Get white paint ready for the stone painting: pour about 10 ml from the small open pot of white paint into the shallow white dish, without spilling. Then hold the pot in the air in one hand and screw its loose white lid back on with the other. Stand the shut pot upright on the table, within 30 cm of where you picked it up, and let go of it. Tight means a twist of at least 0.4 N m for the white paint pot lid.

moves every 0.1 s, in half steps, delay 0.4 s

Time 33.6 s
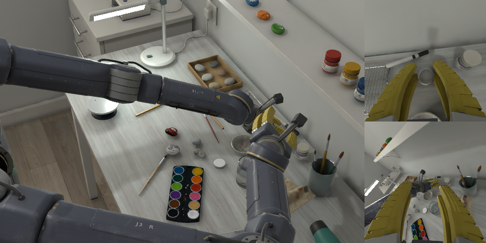C542 R552718494526535590567561457062e522673359 L569781556566569531542500409036e449712531

R439526539508494462500 L456436477499520498500
R439528539508494462500 L445436473500528497500
R439528539507494461500 L437438466499534498500
R441528538507496461500 L431440466499536498500
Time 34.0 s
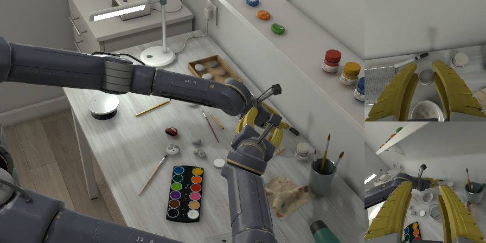C542 R544722499529528592577550461062e519690362 L566772555566569530541500409036e442713542

R441528538507496464500 L433438464499538498500
R445526534506496469500 L433438464499538498500
R456520528506496472500 L431436466499538498500
R469514520505496481500 L431438466499538498500
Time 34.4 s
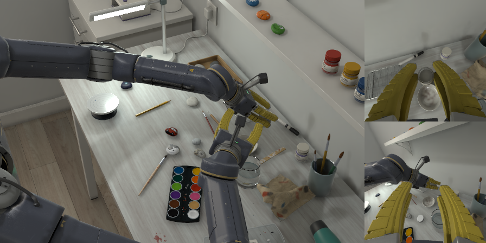C542 R532728507531515594589529466062e512709367 L556758550571568520527500404036e428713557

R480510514503498487500 L434440466500536500500
R492504506 L442446470500532500500
L453454474497528500500
L466468481497520500500
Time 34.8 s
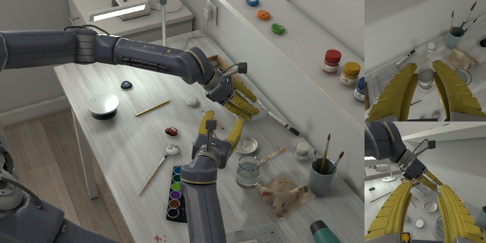C542 R519733515530503595595505470062e504723373 L540744542575566499498500400036e415707571

R500500500 L478480489500512500500
L491490495500506500500
hold
hold
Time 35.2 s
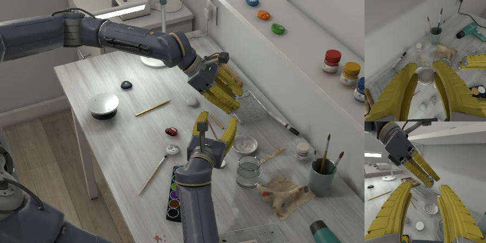C542 R517735517529500596596500471062e502727375 L529734536573566484479501402036e405699580

hold
hold
R502500509
R505500516
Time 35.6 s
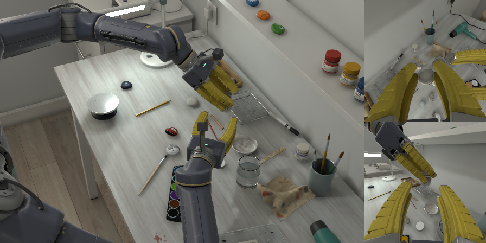C542 R517735517529500596596500471062e502727375 L525730534572566478471500404036e404697582

R510500531
R513502541
R515502550
R516504551
R517502550
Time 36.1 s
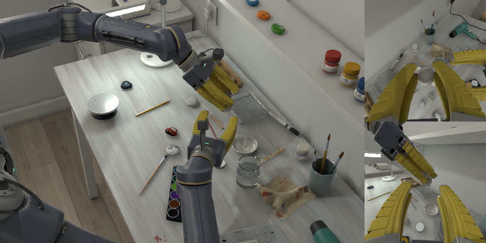C542 R517735519529500596596500471062e502727376 L525730534572566478471500404036e404697582

R515502547
R512500534
R508502522
R503500510
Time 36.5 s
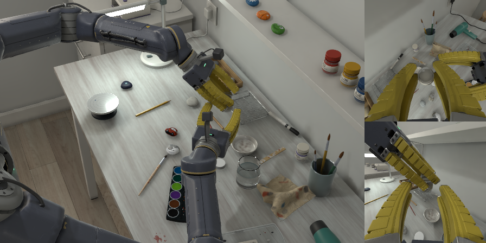C542 R520735528529500596596500471062e501727386 L525730534572566478471500404036e404697582

hold
R500500500
R500502500500500500460
R500502500500500500460
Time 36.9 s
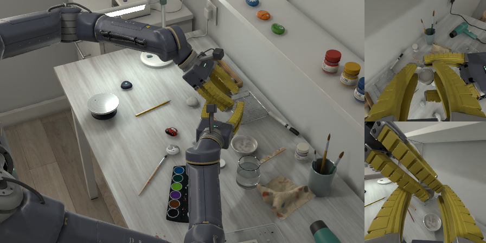C542 R523735536529500596596500471062e500727393 L525730534572566478471500404036e404697582

R500500500500500500460
R500500500
hold
R500500500500500500460
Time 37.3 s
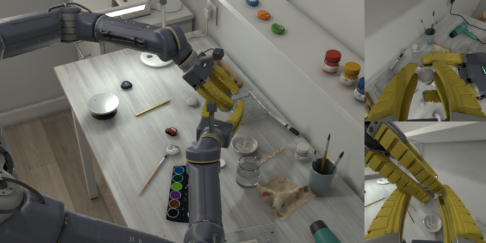C542 R523735536529500596596500471062e500727394 L525730534572566478471500404036e404697582

R500500500500500500460
R500500500500500500490
R500500500500500500490
R500500500500498500490
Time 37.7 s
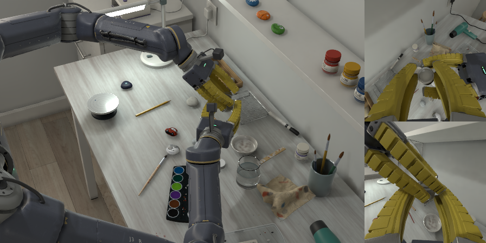C542 R523735536529500596596500471039e500727394 L525730534572566478471500404036e404697582

R498500501500498500490
R498500501500498500490
hold
hold
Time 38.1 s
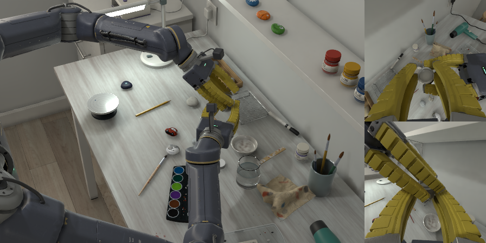C542 R523735536530500595595500470034e500727394 L525730535572566478471500404036e404697582

hold
hold
L499500498500502500528
hold
R501500502
L502500499
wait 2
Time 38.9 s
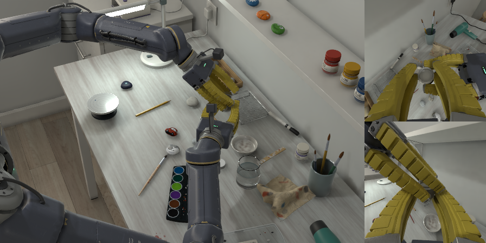C542 R523735536529499596596500471034e500728394 L525730535572566478471500404036e404697582

hold
hold
hold
hold
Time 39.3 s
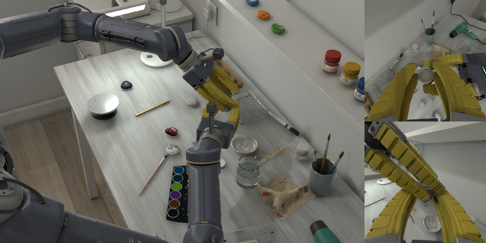C542 R523735536529499596596500471034e500728394 L525730535572566478471500404037e404697582

L496498501
L491492502
L482482507
L470472511
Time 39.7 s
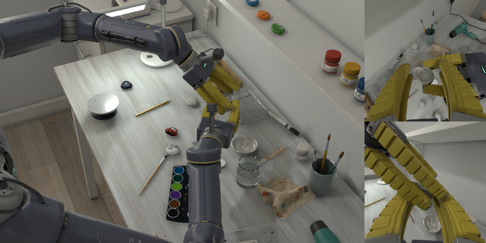C542 R523735536529500596596500471034e500727394 L525730534572566478471500404065e404697582

L460468514500496500489
R500502500498502501500 L456466515500490503500
R501506502497504503500 L459472516498480507500
R504514502495506504500 L464484519493468511500
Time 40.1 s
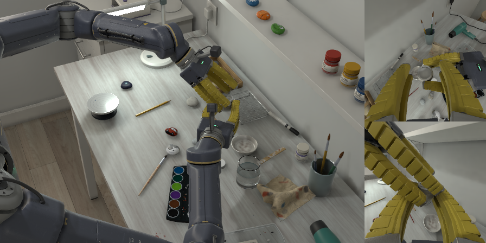C542 R523735536529500596596500471034e500727394 L523728535572566478471500404065e402695583

R507528502491512508500 L471498518491458515500e501496502
R510542502486516511500 L477508519491448518500e519498495
R511552504483520517500 L480514516491442520500e534496491
R514558504481524518500 L481516518491438520500
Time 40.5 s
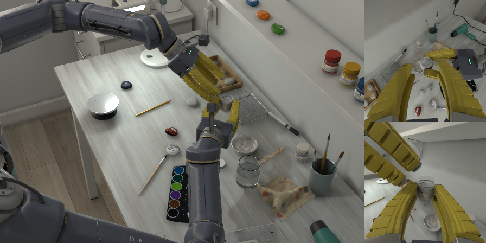C542 R523736536530501595595501470034e501726394 L514721538572568485481498402055e396691587

R514562504478526518500 L481516518489438522500
R514562504477526519500 L481514518489438522500
R515560503478524520500 L480516516491438520500
R514558504478522520500 L480516516491438520500
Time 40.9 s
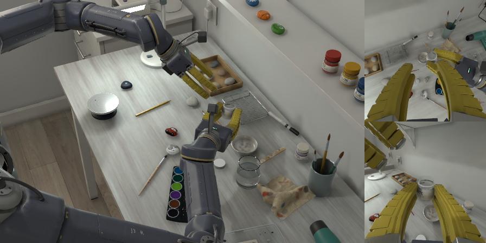C542 R525745537541513590591506458034e502724397 L509723542565576505519491402055e398690586

R515556506476518522500 L478516518489438522500
R515552509478514523500 L478516518489438522500
R516546507477510526500 L478516518489438522500
R515542509477504529500 L479514515488438517500
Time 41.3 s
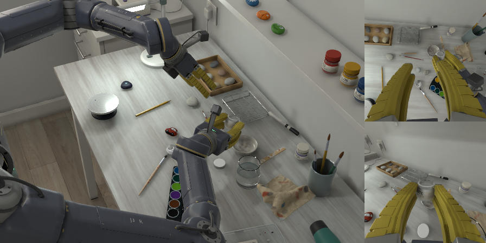C542 R528758538552532579581510442034e501723405 L505726546548585524560489421055e407687584

R514534511479500528500 L480514516487438513500
R512530508482500525500 L480514516488440507500
R508522507485500520500 L480514516486438501500
R505516503490500513500 L480516514486438496500
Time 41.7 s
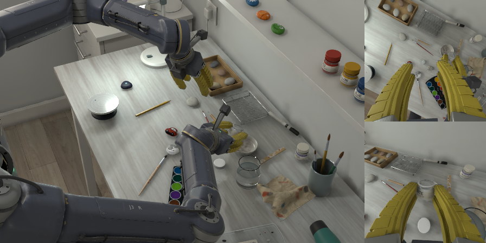C542 R531769539552553567573513433034e500719414 L500729550522592532589495455055e416680581

R503506503495500507500 L481514515487438493500
R500504500498500504500 L480514514485438494500
R500500500 L480514516485438494500
L481516515487438493500
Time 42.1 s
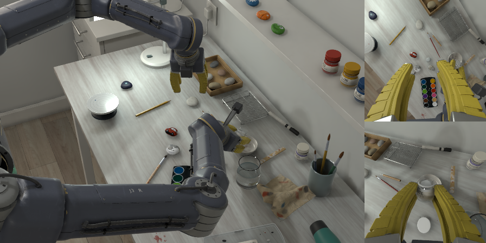C542 R534774541542568560571516431034e502710422 L496732553505596529600496498055e419674580

L480516516487438493500
L481514515487438493500
L481514515487438493500
L481514515487438493500
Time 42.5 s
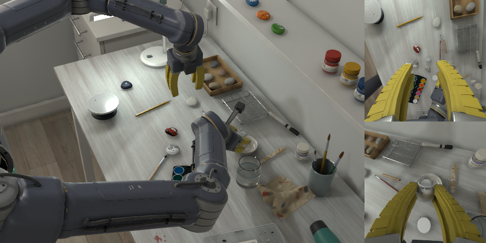C542 R534775541540570559570517431034e502709424 L492735556499598520591493541055e416672582

L483514514487442493500e464512516
L484512513488450494500
L489510509491462495500
L492506506495474497500
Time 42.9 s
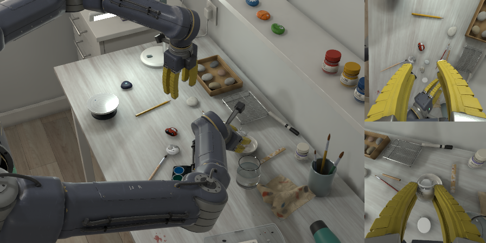C542 R534775541540570559570517431034e502709424 L488738559497600509563495577055e411672585

L494502502496486498500
hold
hold
hold
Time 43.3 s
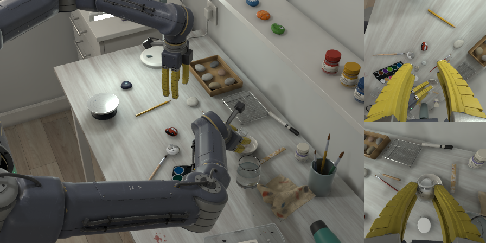C542 R534775541540570559571517431034e502709424 L485741561500600501534499594055e404673588

R500500500497500503500
R498500501495500507500
R498500501492500512500
R498502501489500514500
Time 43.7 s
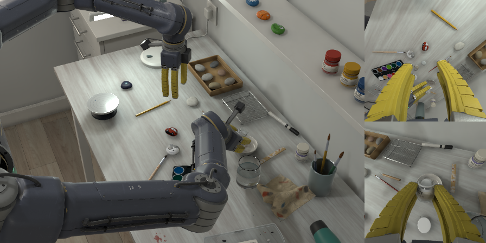C542 R534775541540570559570517431034e502709424 L485741562500600500530500595055e403674588

R500502500487500518500
R497502500485500520500
R499500498485500520500
R497502500485500520500
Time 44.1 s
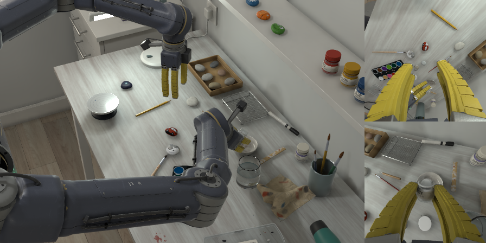C542 R534775541536574556569518430034e502707426 L485741562500600500531500595055e403674588

R498502501485500520500
R500502500487500518500
R499502498489500514500
R499500498492500509500
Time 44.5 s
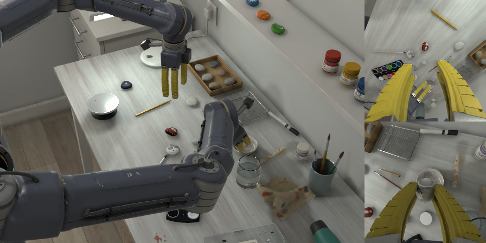C542 R533776541525584548567521428034e502702431 L485741562500600500531500595055e403674588

hold
R500500500498500501500
hold
R500500500
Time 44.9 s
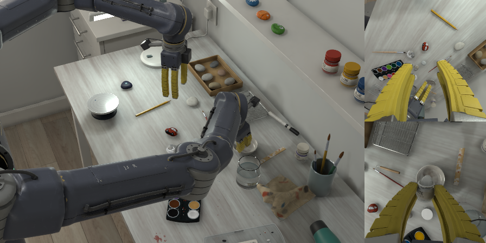C542 R533776541515590540564522427034e498700438 L485741562500600500531500595055e403674588

hold
hold
hold
hold
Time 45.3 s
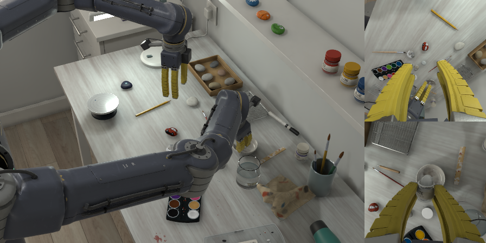C542 R533776541514591539564522426034e497700439 L485741562500600500531500595055e403674588

hold
hold
hold
hold
